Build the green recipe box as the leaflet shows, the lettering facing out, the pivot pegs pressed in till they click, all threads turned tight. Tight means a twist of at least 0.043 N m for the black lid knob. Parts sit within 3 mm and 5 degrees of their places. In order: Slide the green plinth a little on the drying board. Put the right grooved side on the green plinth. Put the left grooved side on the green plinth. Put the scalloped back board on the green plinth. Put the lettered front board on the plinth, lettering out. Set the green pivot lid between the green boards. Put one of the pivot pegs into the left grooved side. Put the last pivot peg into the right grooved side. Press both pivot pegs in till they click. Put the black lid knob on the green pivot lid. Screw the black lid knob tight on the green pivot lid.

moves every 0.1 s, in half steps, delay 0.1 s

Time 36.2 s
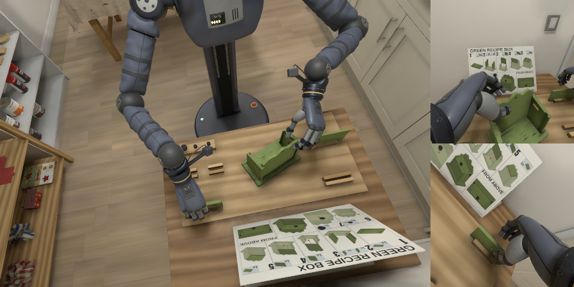C565 R465695282498600495541497409033t515523624i521571625m504570626r487571621l473572609e405665366 L544671327449576460466525591032t515477624i521429626m504431625r488432622l473429609e609661430

L583526553507526482500
L581550543507524482500
L585566533507522484500
L588572527507522484500
L584564523506520486500
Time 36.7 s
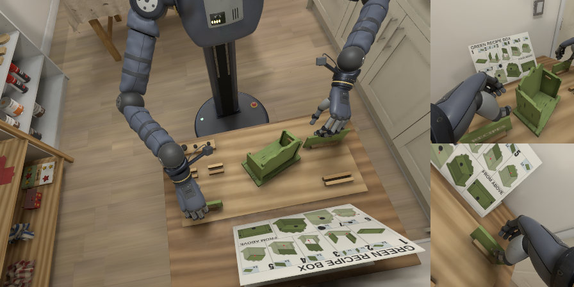C565 R465695282498600495541496409033t515523624i521571625m504570626r487571621l473572609e405665366 L566679340454586476490522597032t515477625i521429626m504430625r488429622l473427609e623640446

L572556518504516487500
L544544509503510491500
L514534503
L499520499501502499500
hold
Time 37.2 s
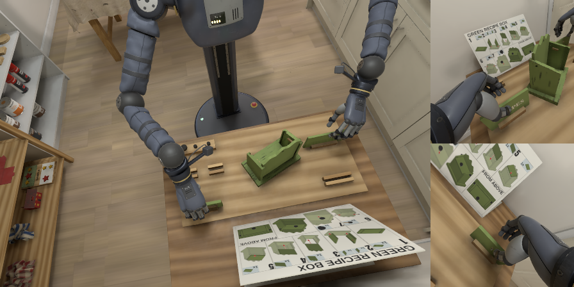C565 R466695282497600495541496409033t515523624i521571625m504570626r487571621l473572609e405665366 L581693344460590484504520598032t515477625i521429626m504430625r488429622l473427609e624636450

L500500500
hold
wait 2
L496506499t500495500i500505500m500504500r500504500l500504500
L494512497t500494500i500506500m500505500r500505500l500505500
L491520497t500494500i500506500m500505500r500505500l500505500
